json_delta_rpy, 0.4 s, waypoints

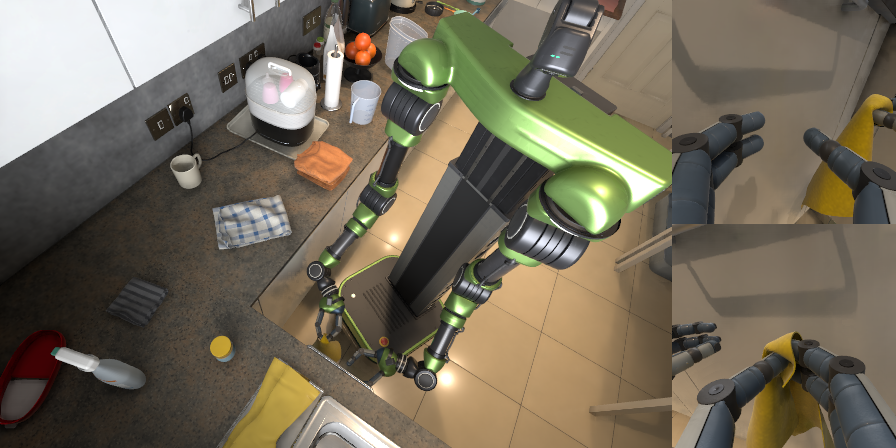R 472 61 738, 67 72 -16, 72 -69 -6, 0, tips 0 -4 145, 12 3 147, -12 4 147. L 445 195 728, 95 -30 -8, -29 -95 7, 34, tips 0 26 145, 12 -25 147, -12 -25 147. Base. Camera 678 267 1903, -35 -42 -84, -84 53 9

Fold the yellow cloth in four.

{"right": {"position": {"x": 0.2, "y": -0.8, "z": 43.1}, "thumb": {"thumb_x": 0.0, "thumb_y": 28.1, "thumb_z": -19.0}, "index": {"index_x": 0.0, "index_y": -22.8, "index_z": -13.4}, "middle": {"middle_x": 0.0, "middle_y": -25.1, "middle_z": -14.6}}, "left": {"position": {"x": -0.2, "y": -0.2, "z": 43.3}, "thumb": {"thumb_x": 0.0, "thumb_y": -0.4, "thumb_z": 0.1}, "index": {"index_x": 0.0, "index_y": -0.3, "index_z": 0.5}, "middle": {"middle_x": 0.0, "middle_y": -0.4, "middle_z": -0.6}}}
